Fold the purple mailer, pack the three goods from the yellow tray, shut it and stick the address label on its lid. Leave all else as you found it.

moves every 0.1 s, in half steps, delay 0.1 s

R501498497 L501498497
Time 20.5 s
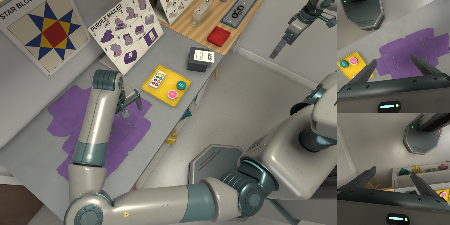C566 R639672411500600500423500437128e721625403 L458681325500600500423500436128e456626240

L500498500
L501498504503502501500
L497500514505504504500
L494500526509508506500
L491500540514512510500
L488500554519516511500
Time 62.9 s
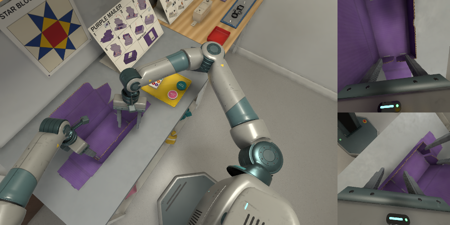C566 R458706326483593468402481497070e547651381 L410711300498600500580501440083e410619218

R560502556527426511500
R558500557527426511500
R558502557525426512500e548494511
R556512561525426512500
R551526562524430510500
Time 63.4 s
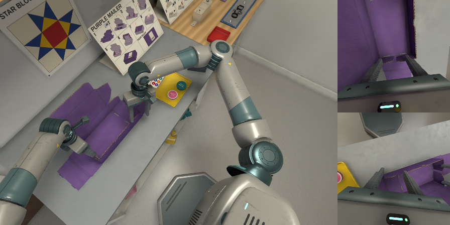C566 R470706337489597478419478446070e555651383 L410711300498600500580501440083e410619218

R534554554519448507500
R514572546512468504500
R486568543
R460550544
R438526540
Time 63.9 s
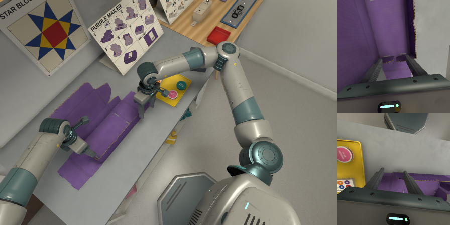C566 R476716348490598485442482420070e563655384 L410711300498600500580501440083e410619218

R425512532
R417502513
R415500492
R420498467e419494477
R431498448e427494477
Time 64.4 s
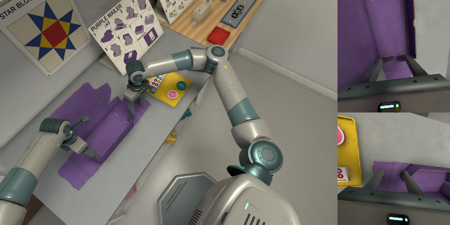C566 R462719353491598485443482420070e551657382 L410711300498600500580502440083e410619218

R450498433501500502500e441494480
R470498424
R492500424
R506500431
R511500452
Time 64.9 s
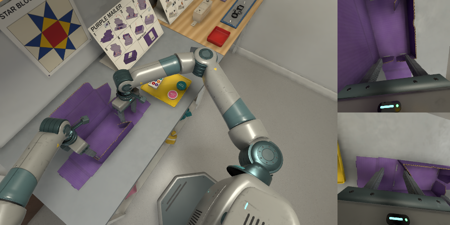C566 R452719341490598486443483420070e539656378 L410711300498600500580501440083e410619218

R502500474
R472500502
R442502522
R424502544
R424500566
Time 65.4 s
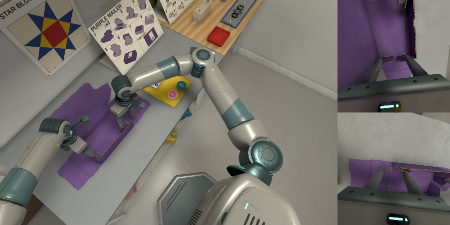C566 R450719337490598486443482420070e536656377 L410711300498600500580501440084e410619218

R455500593497500507500
R491500615492500513500
R529502632487500521500
R550502635484500526500
R557504623485500525500e610530537
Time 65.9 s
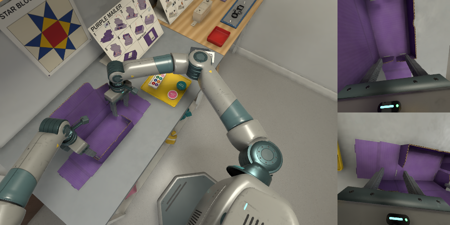C566 R442719354485597482444477420070e537659377 L410711300498600500580501440083e410619218

R551502603486500522500e596522527
R534502569
hold
hold
hold
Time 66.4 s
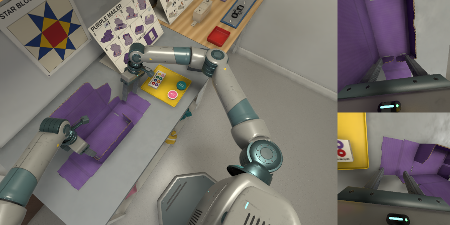C566 R451720373473592473449462423070e554663382 L410711300498600500580501440083e410619218

hold
hold
hold
R499500498
R498500497
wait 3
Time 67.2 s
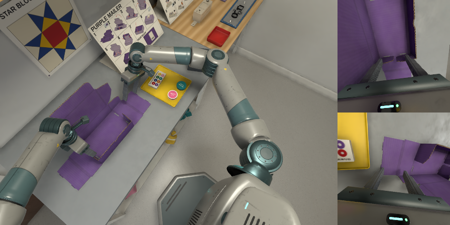C566 R451720373473592473448463423070e554663383 L410711300498600500580501440083e410619218

hold
R487502528497500502500
R471502553495500503500
R444504564495500503500
R424502549497500502500
R420504503496500498500
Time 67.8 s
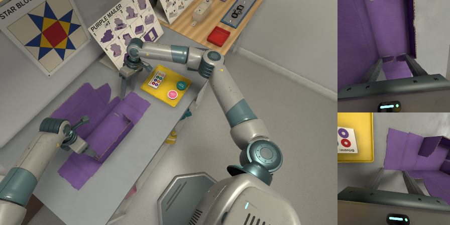C566 R446720381472591471449460424070e550663381 L410711300498600500580501440084e410619218

R434506463496500498500
R474506440498500501500
R515506437504500509500
R540502437515502519500
R542498433523502528500
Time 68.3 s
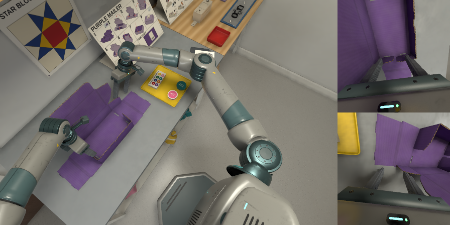C566 R439722374471591470450459424070e541665378 L410711300498600500580501440083e410619218

R527494426534502525500
R511492420539504522500
R490486420541506511500
R474486426540508502500e443464488
R455486436531508496500
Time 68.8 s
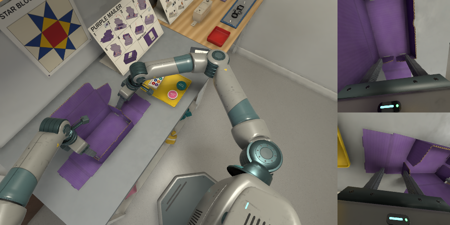C566 R443720360457590494452471417070e555664383 L410711300498600500580501440083e410619218

R442490450523506494500
R433494468
R433496483505502497500
R452498494
R476498492
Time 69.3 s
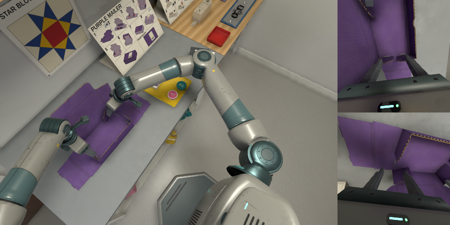C566 R431719353460591507448484416070e539659378 L410711300498600500580501440084e410619218

R510498476496500493500
R536494454491500487500
R554478444485500481500
R562458449484500477500
R565434478484500472500
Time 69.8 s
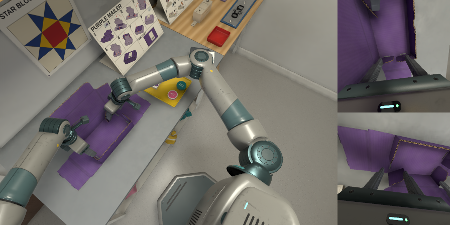C566 R435717346466594502447483417070e536658377 L410711300498600500580501440084e410619218

R567420510484500470500
R574436556489500466500
R578462590495502465500
R577488603501502466500
R564500592501502470500
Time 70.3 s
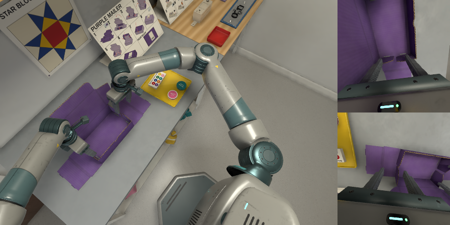C566 R449706353486599496443489418070e539650378 L410711300498600500580501440083e410619218

R543502563503500479500
hold
hold
hold
hold
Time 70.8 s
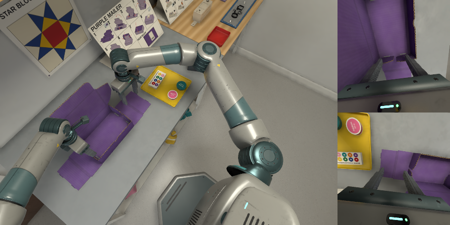C566 R456706363498600497442496418070e541648378 L410711300498600500580501440083e410619218

R517514525502498499460 L503518498
R535530549503496498460 L503514498
R553546575503492498460 L503512498
R562554584503490498466e557522520
R556566576503492498500
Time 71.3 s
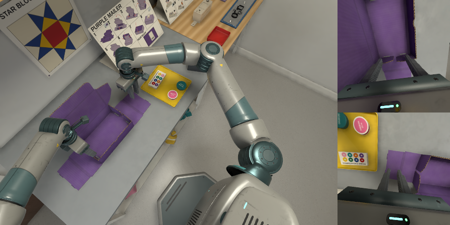C566 R461711371499600498444498417010e545650380 L410711300499600500580501440084e410619218

R544574557503494498500
R524578532
R511574512
R501552502503498501500
R499528498
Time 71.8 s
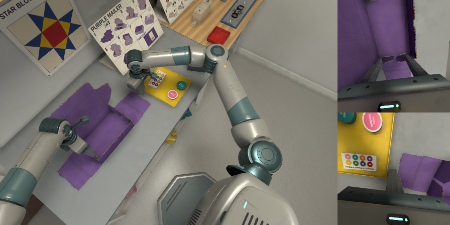C566 R467725380500600499447499415000e553656382 L410711300499600500580501440084e410619218

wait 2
R501500497
hold
R499502496
R496508491
R491512487
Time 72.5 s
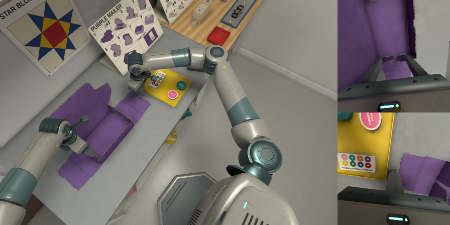C566 R467728380500600500448500415000e553658382 L410711300499600500580501440084e410619218

R488510482
R488504482
hold
R494502487503500508500
R495500489512500521500 L501512494
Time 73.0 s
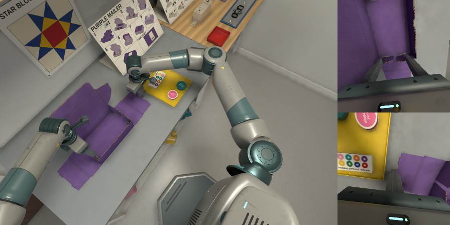C566 R466729378500600501447501415000e551659382 L410711300499600500580501440084e410619218

R495498489519500535500 L502512492501498497500
R494498487524498542500 L502512489
R495498486520502537500 L501514487
R495498486512510525500 L500514486500498500500
R497500488505518514500 L500516486500498500500
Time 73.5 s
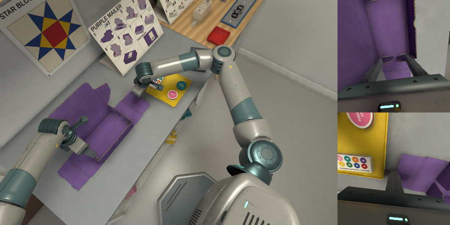C566 R466728378481597514447502415000e562660384 L410711299499600500580500441084e410619217

R497502488499522506500 L500516486
R498500489495520503500 L500516486502498499500
R498494489490512507500
R495492489481500511500
R492488488466484518500
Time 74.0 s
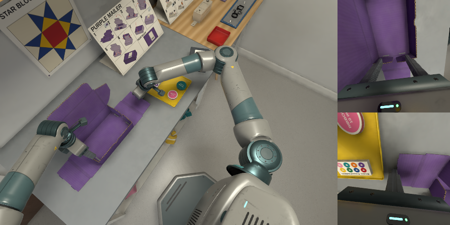C566 R466728377477596518437499422000e564661385 L410711297500600500581500442084e409619215

R491484490454474521500
R491482490445472525500
R488476489442476525500
R487470485438482523500
R483460478437488518500
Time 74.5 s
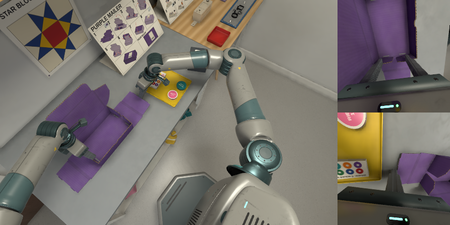C566 R465726375464592485450468420000e574665385 L410711297499600500581500442084e409618215

R476448468440492511500
R470442460448496506500e463514496
R466440450458498502500e454502497
R471450457470498499500
R483466471
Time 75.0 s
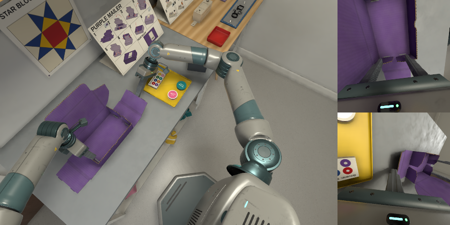C566 R461717370459577450458436436000e571669385 L410711297499600500581501442084e409618215

hold
hold
hold
hold
R498498497500500500540 L502516496499500498490
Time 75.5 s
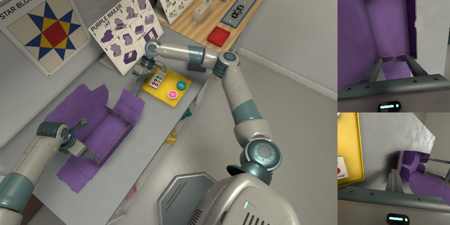C566 R459712367460573444458432440000e568668384 L410711297499600500581501442084e409618215

R498498497500500500540
R498498497500500500540
R499498496500500500533
hold
hold
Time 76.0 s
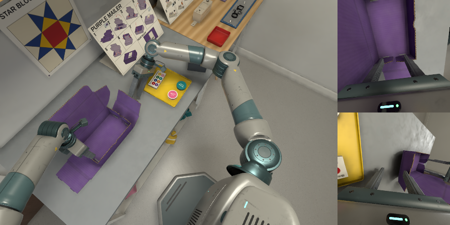C566 R458712367460573444458431441070e568668384 L410711297499600499581500442073e409618215

R493496486497500502500 L502512496502498499500
R480486467488500508500 L506512491
R467480448482498512500 L508514490
R458476434478498517500
R455484429480498516500
R452498429482500512500 L506514494
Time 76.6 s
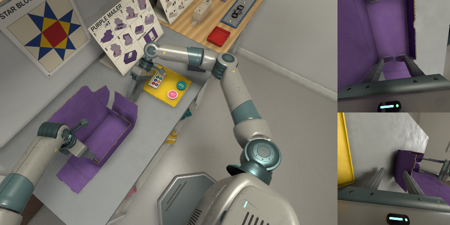C566 R455710361457566439462425446070e567671384 L410711296499600500582501442073e409618214

R454508432487500509500
R455516434
R456514435498500501500e458510492
R457510437505500497500
R460504440515500490500
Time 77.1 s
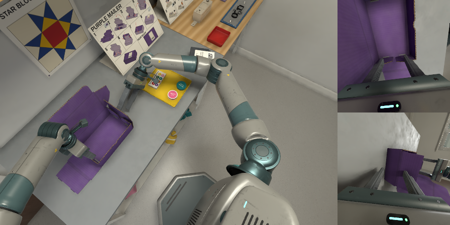C566 R446711348453557433467418453070e562677382 L410711296499600500582501442073e409618214

R461504442527500482500
R467508448540500473500
R474514457551500465500
R482518473560500460500
R490520485565500456500
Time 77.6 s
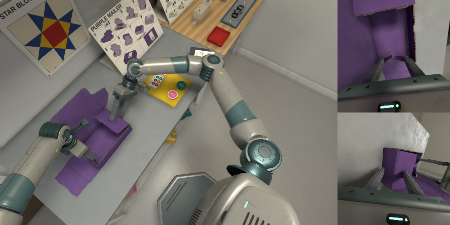C566 R439713338462574444458432440070e549668381 L411711296499600500582501442074e409618214

R494526494565500454500e381402453
R496532498564502455500
R503536508560502460500
R510538515550502466500
R520534525538500474500
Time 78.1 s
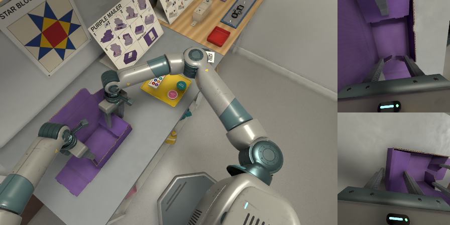C566 R437718335487597481444477420070e527650372 L411711296499600500582501442073e409618214

R524530532527500482500
R523520530517500489500
R515512522
hold
hold
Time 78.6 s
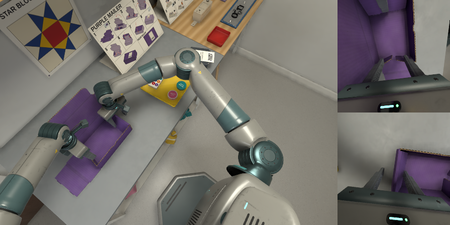C566 R441724341499600499443499418070e521647369 L411711296499600500582501442073e409617214

hold
hold
R503500501500500500460
R503500501500500500460
R504500502502500499460
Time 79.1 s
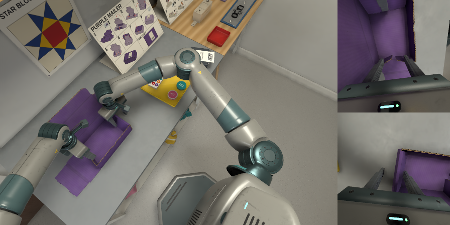C566 R441724341499600499443499418056e521647369 L411711296499600500582501442073e409617214

R503500505502500499469 L501514497499498498500
hold
hold
R499504496
R499510496
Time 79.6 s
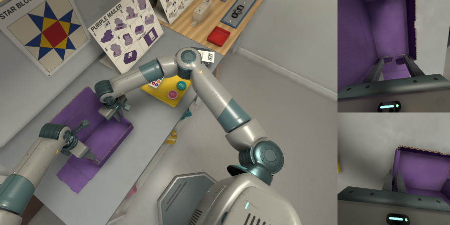C566 R441723342499600499443499418009e522647369 L411712296499600501582502443073e409617214

R499516496
R499522496
R499528496
R499536496
R499544496
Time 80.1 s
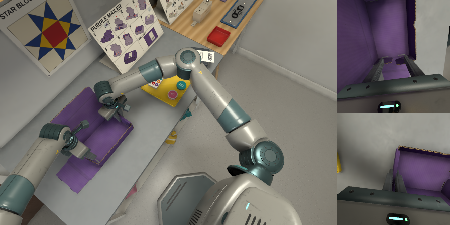C566 R441723342500600500443500418009e521647369 L411712296499600501582502443073e409618214

R499550496
R499552496
R499536496
R499514496
R499510496
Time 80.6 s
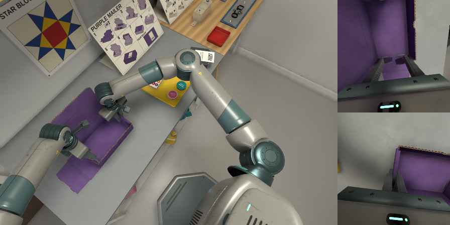C566 R441725342499600501442501418009e521648368 L411712296499600501582501443073e409618215

hold
hold
hold
R499508496 L498476497499504498460
R499506496 L496448493499510498460
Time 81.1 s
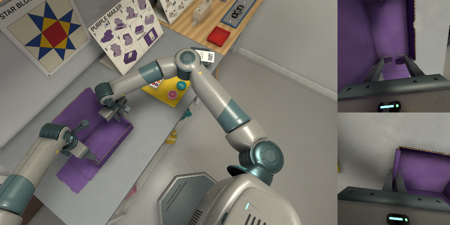C566 R441725342499600501442500418009e521648369 L411712296499600500582501443073e409618214

L484444480499530498460
L473460460499550498465
L463488445499566498500e483516446
Re495502496 L457504440500574500500
L456510438500576500500
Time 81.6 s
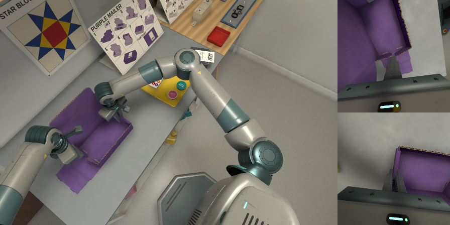C566 R441725342499600501443500418009e521648369 L406705290500600500564500423000e407617208

L456510438500576500500
L457512437500576500500
L455512436500576500500
L455512436498576501500
L455512436498578501500e487526446
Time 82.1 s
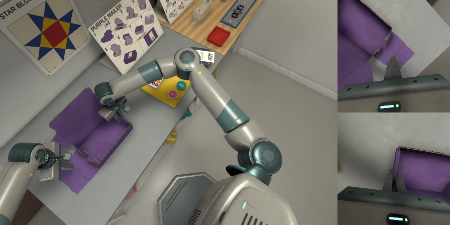C566 R441725342499600501443500418009e522647369 L397707278500600500516500401000e403622195

L456512438498578501500e490524449
L456514438500578500500e491524448
L456518438500576500500
L457526440500574500500
L463550448498566501500
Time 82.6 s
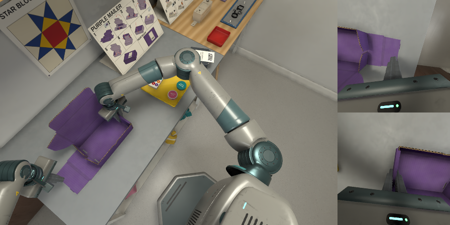C566 R441725341499600501443500418009e522647369 L388710265500600500464500407000e401627183

L472572459498556501500
L484586477498538501500
L494584492
L502560499
hold
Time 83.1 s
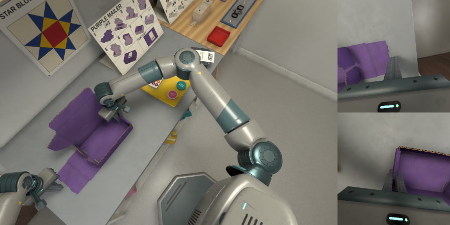C566 R441725341499600501443500418009e522647369 L383725259500600500437500422000e399636178

hold
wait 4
L501498502
L502498503
Le500496507
hold
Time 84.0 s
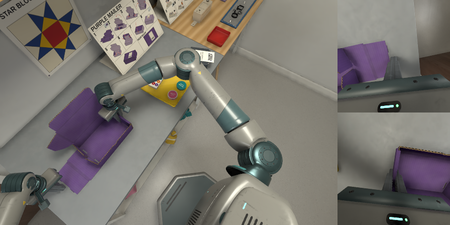C566 R441725341499600501443500418009e522647369 L384727259500600500437500422000e399638178

hold
hold
hold
L503506501
L504512502500502500500
L507512507
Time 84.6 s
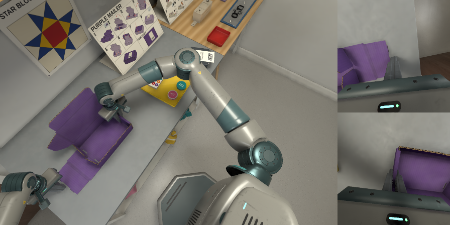C566 R441725341499600501443500418009e521647369 L384727259500600500437500422000e399637178

L511506512
L511502512
L508500509504500502500
L508500509511500512500
L507498507521502524500
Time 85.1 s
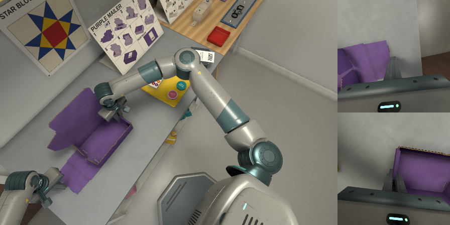C566 R441725341499600501443500418009e521647369 L384729260499600499437499423000e399638180

L507496507531502535500
L509496506534500535500
L510496508527494525500
L511498509516486513500e503498486
L511500509508480504500e500496507
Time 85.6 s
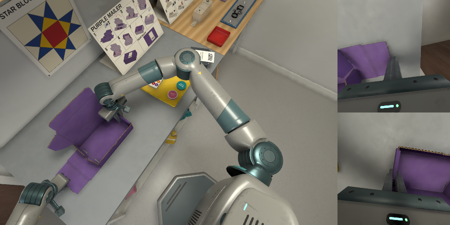C566 R441725342499600501443500418009e521647369 L385728260478596515438498422000e400638169

L510500508504478499500
L510496508507484496500
L510492508512494489500
L509488510521508478500
L509484513533522466500
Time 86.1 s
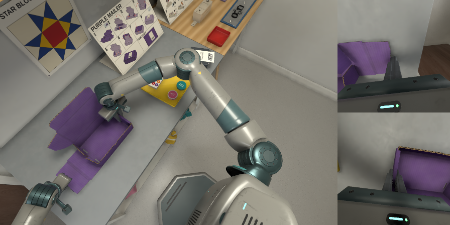C566 R441725342500600501443501418009e522647369 L385728261475596516447501415000e400638168

L509482513540528459500
L508480516544526454500
L511472519543520449500
L516464523542516445500
L522452533538512445500
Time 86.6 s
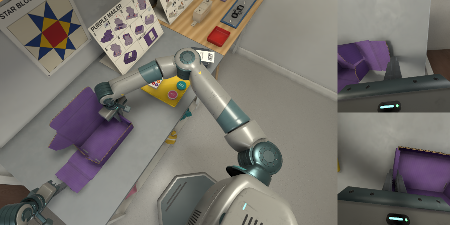C566 R441725342500600501443501418009e522647369 L386725262505592539441534427000e402646154

L531444542530508448500
L536440550520504455500e489518534
L539444551513502465500e488508539
L531462539508502476500e491502533
hold
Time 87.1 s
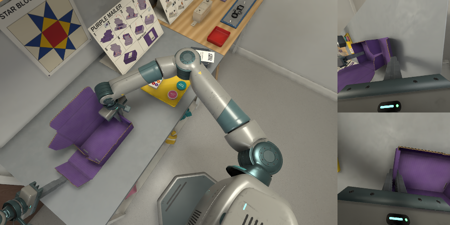C566 R441725342500600501443501418009e522647369 L390715269535576554454565439000e402652155

L508490509
hold
hold
hold
L504500502500500500540
